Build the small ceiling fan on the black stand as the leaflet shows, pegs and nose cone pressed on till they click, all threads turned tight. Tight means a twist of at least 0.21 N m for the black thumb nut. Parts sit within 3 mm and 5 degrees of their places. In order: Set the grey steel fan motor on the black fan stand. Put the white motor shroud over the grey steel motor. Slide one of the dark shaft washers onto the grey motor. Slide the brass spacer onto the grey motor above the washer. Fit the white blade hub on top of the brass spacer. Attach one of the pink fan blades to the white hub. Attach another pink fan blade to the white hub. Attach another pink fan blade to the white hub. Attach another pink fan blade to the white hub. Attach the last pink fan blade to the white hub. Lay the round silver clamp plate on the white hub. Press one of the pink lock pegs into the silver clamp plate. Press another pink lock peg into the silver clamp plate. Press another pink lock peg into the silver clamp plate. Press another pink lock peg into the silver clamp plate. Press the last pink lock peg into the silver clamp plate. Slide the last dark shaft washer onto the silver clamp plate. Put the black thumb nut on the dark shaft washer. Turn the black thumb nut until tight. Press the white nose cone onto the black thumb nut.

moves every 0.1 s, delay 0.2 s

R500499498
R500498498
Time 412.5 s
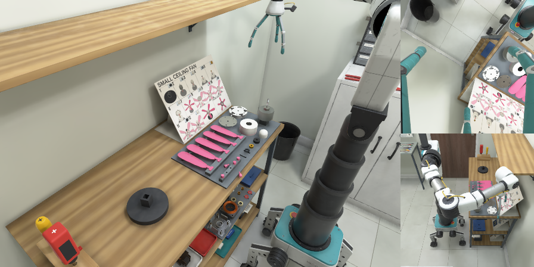C538 R587605560500600500445500417175t500404700i583548700m417548700e675540556

Re501505500
Re501509500
Re500512499
Re500515500
Re500516500
Re500517500
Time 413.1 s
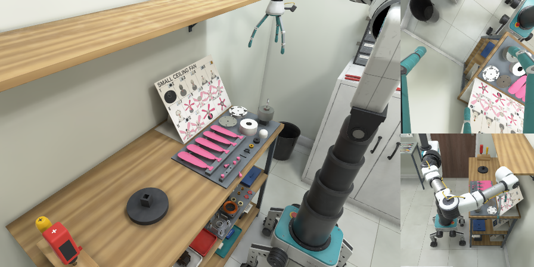C538 R586605560500600500445500417175t500404700i583548700m417548700e675542556

Re499519500
Re499519500
Re500517500
hold
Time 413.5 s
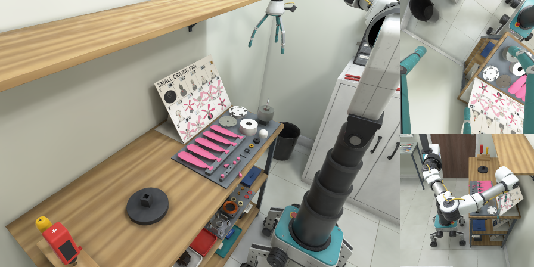C538 R586605560500600500445500417175t500404700i583548700m417548700e674547556

R501499498
hold
hold
hold
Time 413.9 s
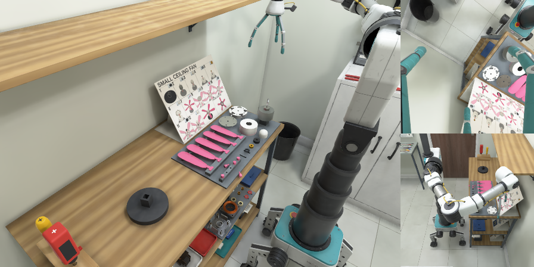C538 R586605560500600500445500417175t500404700i583548700m417548700e673551556

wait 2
B500501500
B499506499
B497515497
B495526495
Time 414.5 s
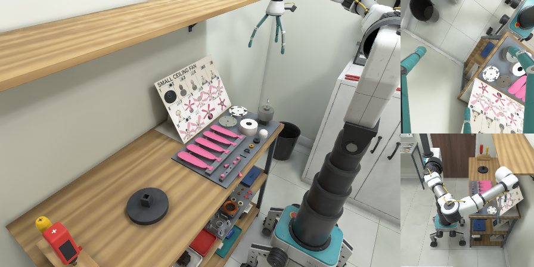C538 R587605560500600500445500417175t500404700i583548700m417548700e673551556

B494536493
B492545491
B491553489
B490559488
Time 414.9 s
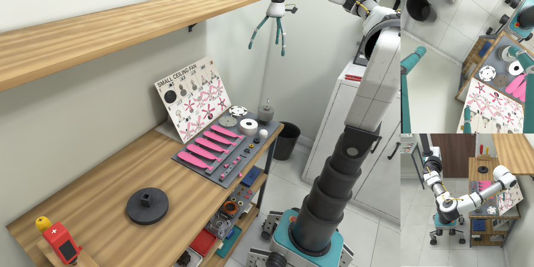C538 R585605550500600500443500418175t500404700i583548700m417548700e669550542

B489563486
B488566486
B488568486
B488568486
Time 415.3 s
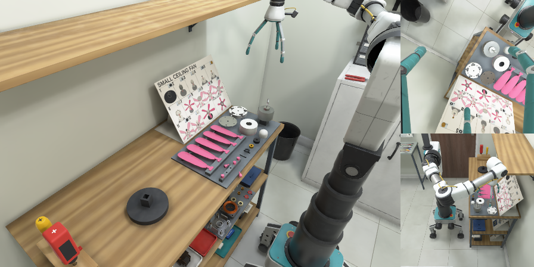C538 R579605530500600500441500419175t500404700i583548700m417548700e665550523

B489567486
B489564487
B490559488
B491553489
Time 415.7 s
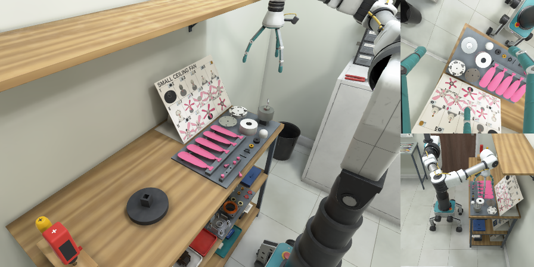C538 R572605506500600500437500422175t500404700i583548700m417548700e658550495

B492546490
B493537492
B495527495
B497517497
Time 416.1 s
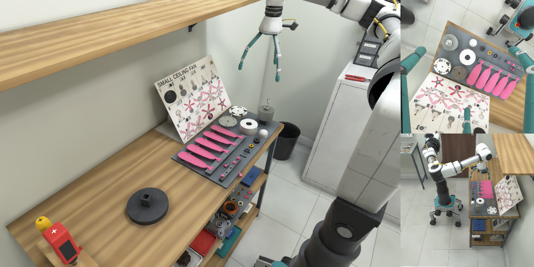C538 R565605487500600500435500424175t500404700i583548700m417548700e652551472

hold
hold
hold
hold
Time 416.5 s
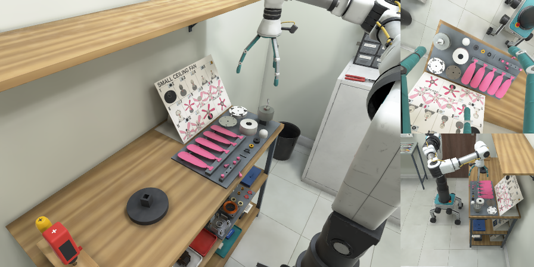C538 R563605480500600500434500425175t500404700i583548700m417548700e649551464

hold
hold
hold
hold
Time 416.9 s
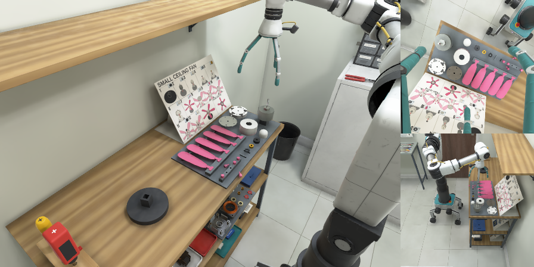C538 R564605481500600500434500425175t500404700i583548700m417548700e649551465

hold
hold
Rt500506500i495497500m505497500
Rt500514502i487492503m513492503
Rt500533507i471483507m529483507
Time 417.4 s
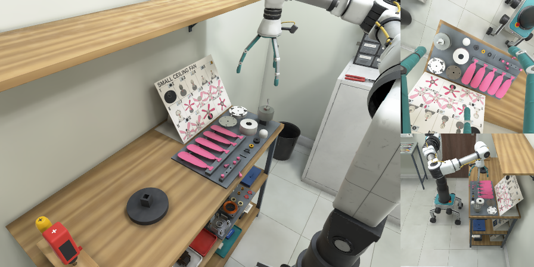C538 R563605480500600500434500425175t500404700i583548700m417548700e649551465

Rt500533505i471484505m529484505
Rt500533503i471484503m529484503
Rt500533499i471484500m529484500
Rt500529497i474485498m526485498
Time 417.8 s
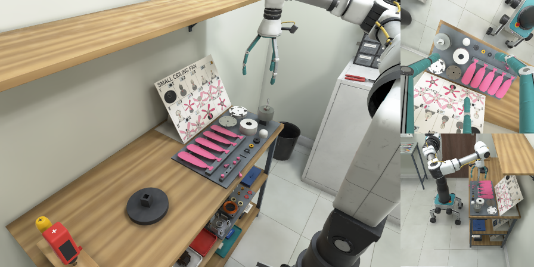C538 R563605480500600500434500425114t500437706i556532706m444532706e649551465

Rt500521495i482489496m518489496
Rt500513495i489493495m511493495
Rt500507497i493496496m507496496
hold
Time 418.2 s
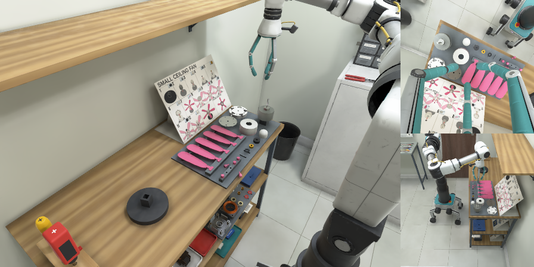C538 R563605480500600500434500425035t500477702i521512703m479512703e649551465

Ri498499499m502499499
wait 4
R499497496
hold
hold
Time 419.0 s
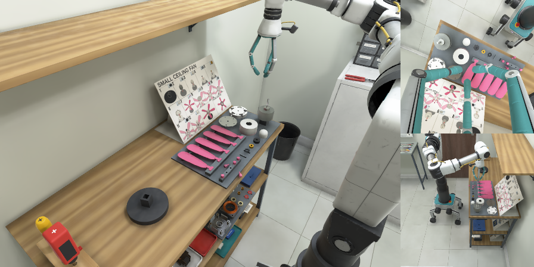C538 R563605480500600500434500425023t500482700i516509700m484509700e649551465

hold
hold
R498505491501495500500t500501500
R495513483503488499500
R491527471505477498500
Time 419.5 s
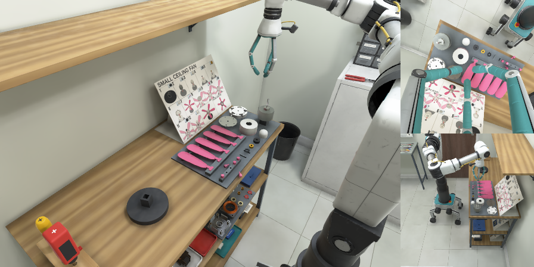C538 R563604480500600500434500425023t500482700i516509700m484509700e648550465

R487538460507468498500
R484548451509461498500
R483554445510456498500
R482556442510453497500
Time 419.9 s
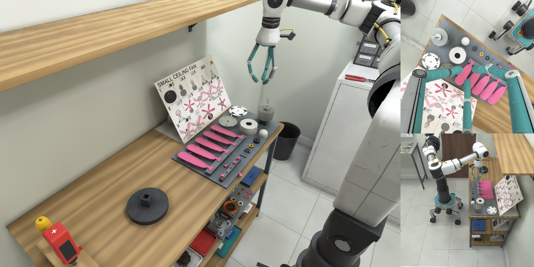C538 R561611473501600504450504413023t500483700i516509700m484509700e648552465

R482557440510452497500e478510506
R482558440510452497500
R482559440510452497500
R483559440510451497500
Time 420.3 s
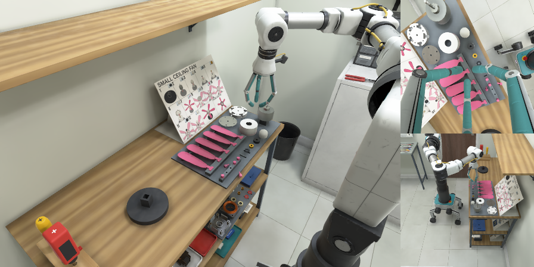C538 R555629457499599516497516401023t500483700i516509700m484509700e641556467

R483559441510451497500
R483559441510451498500e449522502
R483558442510452498500
R484555444510454498500
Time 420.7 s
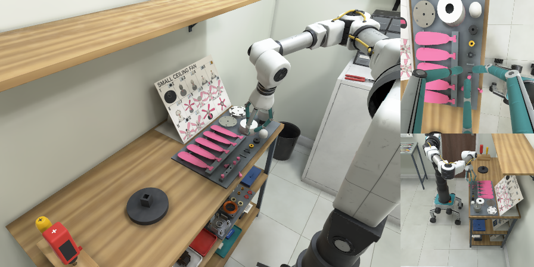C538 R550648439492596525548526416023t500483700i516509700m484509700e627561469

R486552448509458498500
R490543460507467498500
R493533472504478499500e474518494
R496520485502488500500
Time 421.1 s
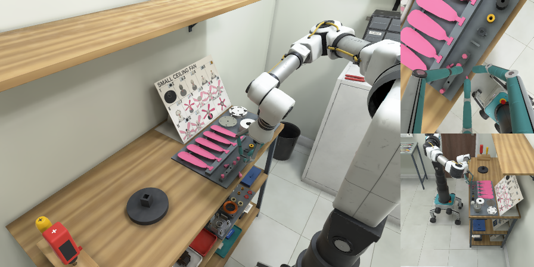C538 R543668421479593529585532459023t500483700i516509700m484509700e604571467

hold
R500503497
hold
hold
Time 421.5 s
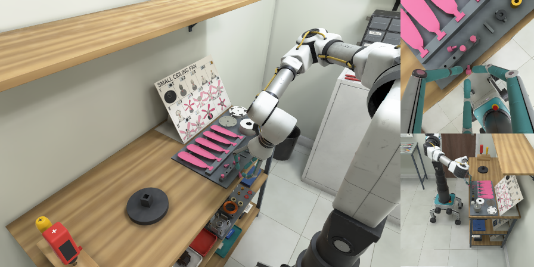C538 R542675416475593528591532472023t500483700i516509700m484509700e600574466

hold
Rt500506501i493496501m496502500
hold
Rt500508500i493496500
Rt500506499i495497499
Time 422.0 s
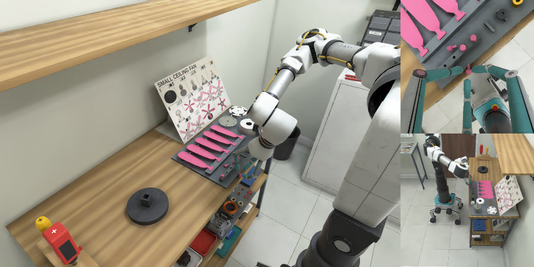C538 R542675415475593528591532473021t500484700i514508700m484510700e601574466

hold
hold
hold
hold
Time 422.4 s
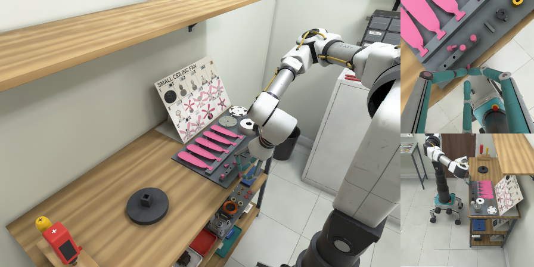C538 R542675415475593528590532472011t500493700i506504700m480511700e601574466

hold
R500504502
R500508504
R499512506
R498513505
R498510503500500499500
hold
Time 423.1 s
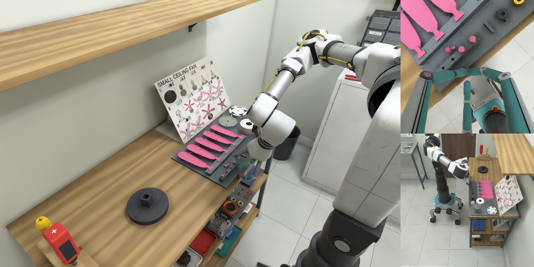C538 R541679417475593528590532472011t500493700i506504700m480511700e602575466

hold
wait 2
R500501500
R499503500
R499503500
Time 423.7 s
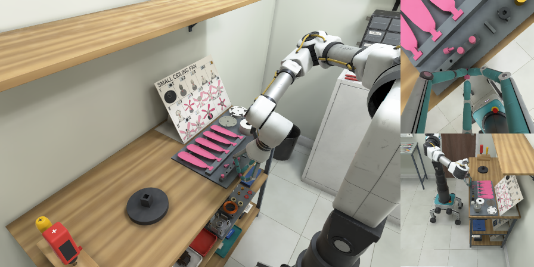C538 R541680418476593528591532472011t500493700i506504700m480511700e602576466

hold
hold
hold
Rm504498500
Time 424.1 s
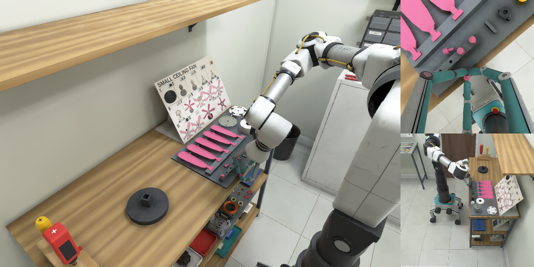C538 R541681418476593528591532472011t500493700i506504700m480511700e602577466

hold
Rt500501500m505497500
Rm504498500
Ri499499499m505497499
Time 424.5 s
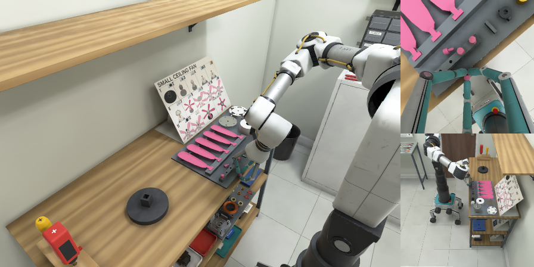C538 R541681418476593528591532472009t500493700i506504700m483510700e602577466

Rt500501499m506496498
Ri498499499m507495498
Ri497500499
Rt500502499i496500499
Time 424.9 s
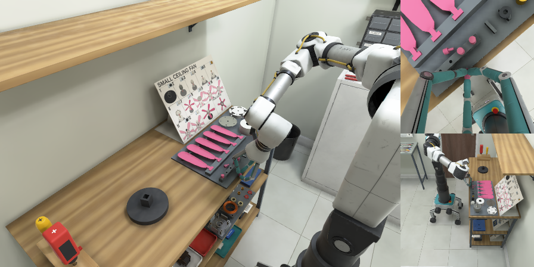C538 R541681418476593528591532472008t500493700i506503699m485509700e602577466

hold
hold
hold
hold
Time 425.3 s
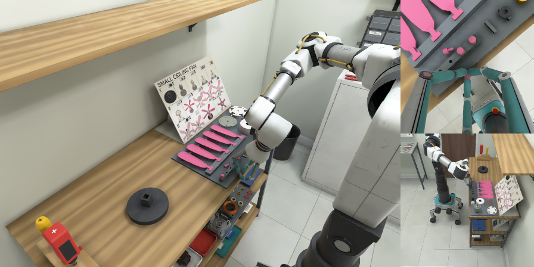C538 R541681418476593528591532472007t500493699i506503699m486508700e602577466

R500499500
hold
hold
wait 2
R500495498
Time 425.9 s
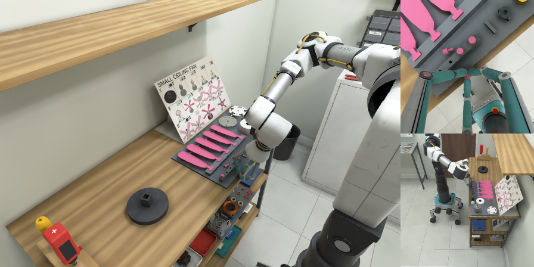C538 R541681418476593528591532472007t500493699i506503699m486508700e602577466

R499490498
R495482500
R489476501t500500501i499500500m500501500e499484502
R477474498498500498500i501499500e489482500
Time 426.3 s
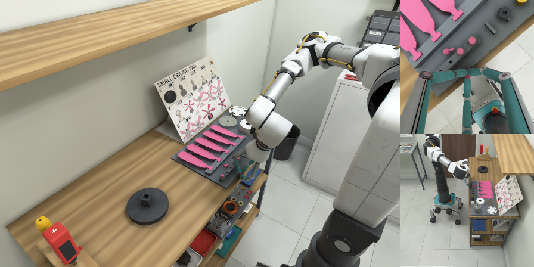C538 R541680418476593528591532472006t500494699i506503699m487507700e602576466

R466476491495500496500e477484496
R462483487494501494500
R472491488
hold
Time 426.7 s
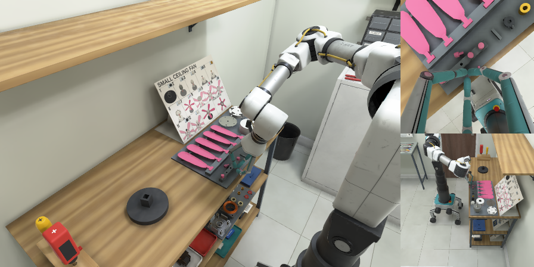C538 R534673417478594525591529471006t500493700i506504700m487508700e596571465

hold
hold
hold
hold
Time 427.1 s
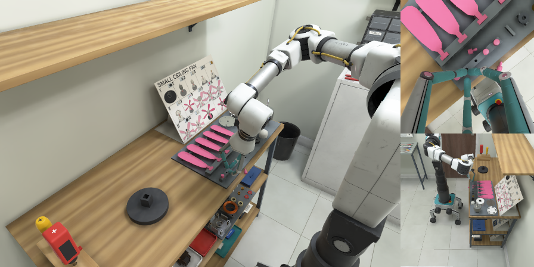C538 R529671415482596523592525470006t500493700i506504700m487508700e592570464

hold
hold
hold
hold
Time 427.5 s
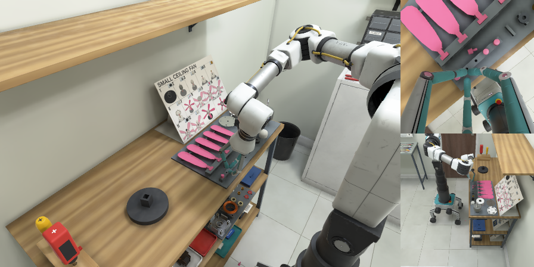C538 R529671415482596523592525470006t500493700i506504700m487508700e592570465

hold
hold
hold
hold
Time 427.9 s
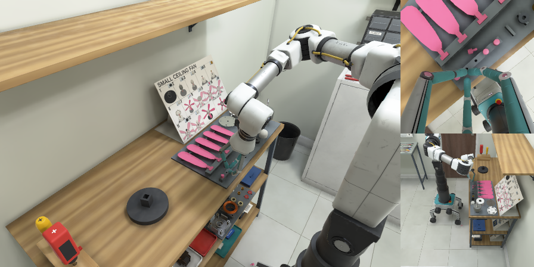C538 R529671415482596523592525470006t500493700i506504700m487508700e592570465

hold
hold
hold
hold
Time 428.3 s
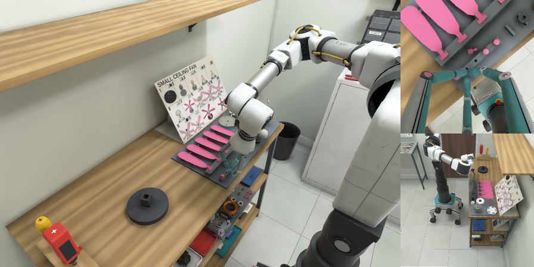C538 R529671415482596523592525470006t500493700i506504700m487508700e592570465

hold
hold
hold
B498501500
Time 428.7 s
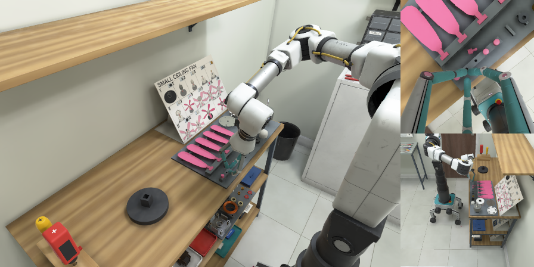C538 R529671415482596523592525470006t500493700i506504700m487508700e592570465

B491507500
B479516500
B466525500
B458531500
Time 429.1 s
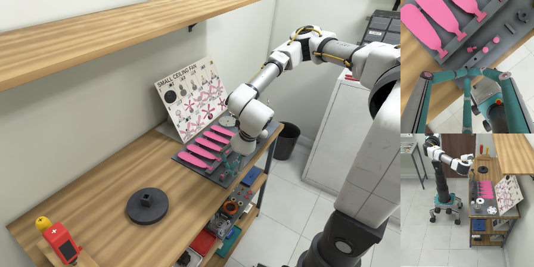C538 R530672413482596522592525470006t500493700i506504700m487508700e593570463

B455533500
B458531500
B465524500
B477515500
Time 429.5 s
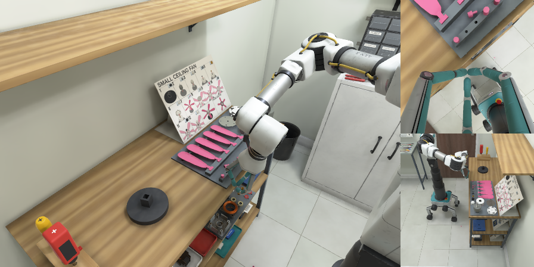C538 R534671390482596523592525470006t500493700i506504700m487508700e595571443

hold
hold
hold
hold
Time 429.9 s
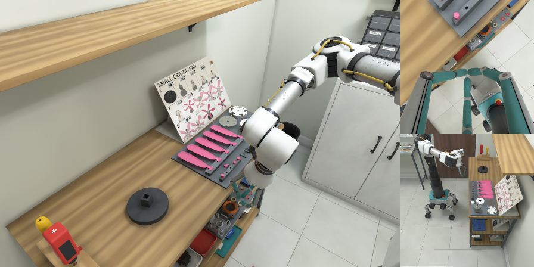C538 R536671380482596523592525470006t500493700i506504700m487508700e601570431

hold
hold
hold
hold
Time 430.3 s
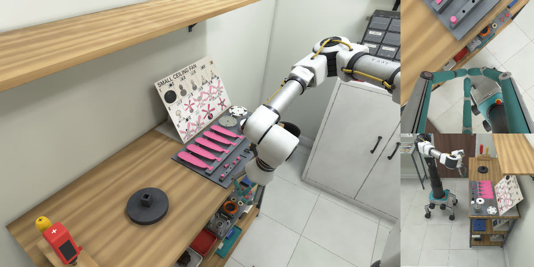C538 R537671382481596522592525470006t500493700i506504700m487508700e601570432

hold
hold
R502499499t500498500i501501500m504498500
R508498501499503500500t500492500i506504500m501499500
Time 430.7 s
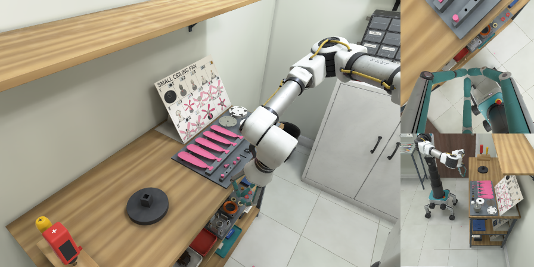C538 R536671382482596523592525470006t500493700i506504700m487508700e600570431

R517496504497507499500t500487500i511506500m495503500
R532494508494513498500t500487500i511506500m491505500
R544492512492518497500
R554491515491522497500
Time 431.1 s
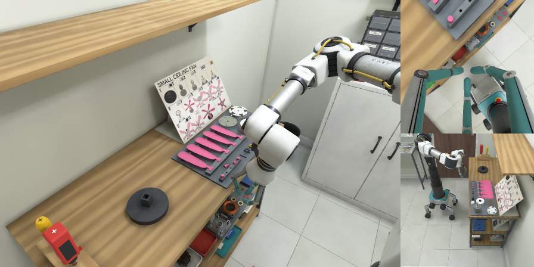C538 R539671382483596522591524466021t500482700i514508700m485509700e602570432

R559490516490524496500e574492508
R562490517489526496500
R562490517489526496500
R561491516489525496500
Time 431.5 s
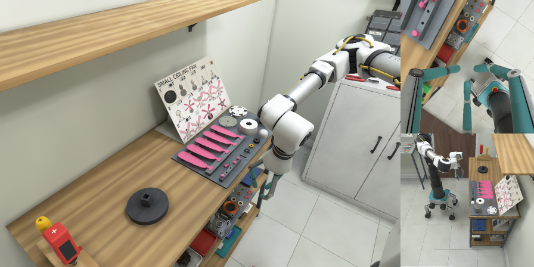C538 R559668388492599514579515440032t500477700i519511700m480511700e626569436

R558491515490524496500
R549492512492520496500
R537493509494515497500
R522496505496509498500
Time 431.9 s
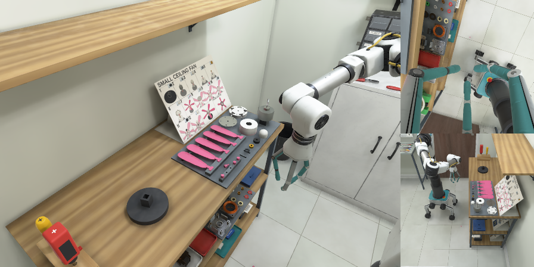C538 R578666393498600504561504420032t500477700i519511700m480511700e652567433

R511497502
hold
hold
hold
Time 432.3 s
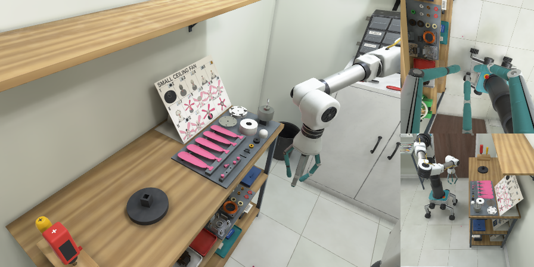C538 R584665395500600500554500416032t500477700i519511700m480511700e660566431

hold
R500501499
R500504499e505506498
R500509499e505515497
R500513499e507521497
R500517498e507526498
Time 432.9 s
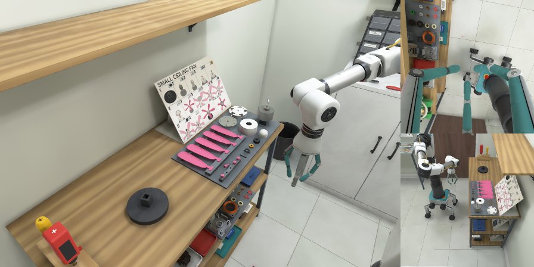C538 R584666395500600500554500416032t500477700i519511700m480511700e661568431

R500521498e507530498
R500525498e506534498
R500529499e506538498
R500533499e505540499
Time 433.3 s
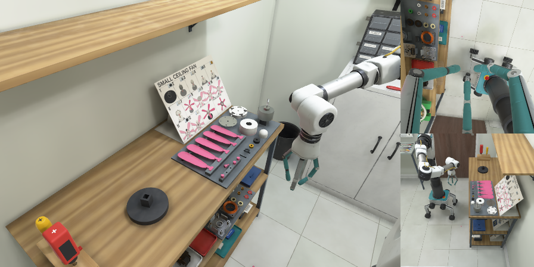C538 R584671395500600500554500416032t500477700i519511700m480511700e661574430

R500537499e504541499
R500538499e504540500
R500536498e503539500
R500532498e504536500
